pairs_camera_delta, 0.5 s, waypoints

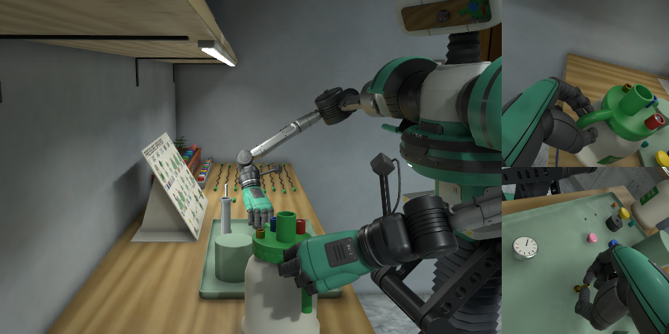R 36 193 1319, 0 98 20, 39 18 -90, 0, tips 17 36 106, 18 57 108, 6 43 74, -10 40 66, -21 39 60. L 87 154 719, -16 42 89, 97 -11 22, 21, tips 15 -29 124, 24 -65 125, 6 -65 125, -10 -41 66, -22 -39 60. Base. Camera 474, 1 -98 -20

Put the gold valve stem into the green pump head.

R: position x=+0 y=-9 z=-11 rotation rx=+0.5 ry=+0.0 rz=+0.2 thumb thumb_x=+1 thumb_y=+1 thumb_z=-2 index index_x=+1 index_y=-4 index_z=-2 middle middle_x=+0 middle_y=+0 middle_z=-3 ring ring_x=+0 ring_y=+0 ring_z=-3 little little_x=+0 little_y=+0 little_z=-2 | L: position x=+0 y=+0 z=+0 rotation rx=-0.5 ry=+0.5 rz=-0.1 grip=-1 thumb thumb_x=+0 thumb_y=+0 thumb_z=+0 index index_x=+0 index_y=+0 index_z=+0 ring ring_x=+0 ring_y=+0 ring_z=+0 little little_x=+0 little_y=+0 little_z=+0 | base forward=+0 left=+0 turn_left=+0.0
